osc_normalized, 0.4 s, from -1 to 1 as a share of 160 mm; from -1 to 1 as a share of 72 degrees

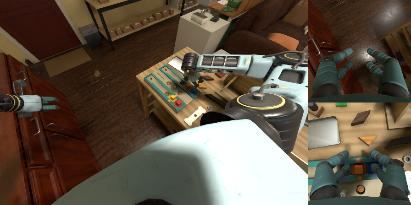R 385 -463 92, 6 -50 -86, -99 -11 0, 48, tips 19 -32 131, 19 32 131, -19 37 131, -19 -32 131. L 542 301 165, 40 -13 -90, -31 -95 0, 32, tips 19 24 131, 19 -23 131, -19 -24 131, -19 24 131. Base. Camera 111 -30 604, 43 -23 -88, -47 -88 0

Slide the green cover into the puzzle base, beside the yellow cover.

[-0.056, -0.390, -0.029, 0.104, -0.009, -0.260, 0.14, 0.000, 0.000, 0.000, 0.000, 0.000, 0.000, 0.000, -0.044, -0.001, 0.000, 0.000, 0.000, 0.002, -0.003, 0.000, 0.000, 0.000, 0.000, 0.43, 0.000, 0.000, 0.000, 0.000, 0.000, 0.000, 0.000, 0.000, 0.000, 0.000, 0.000, 0.000, 0.000, 0.000, 0.000]
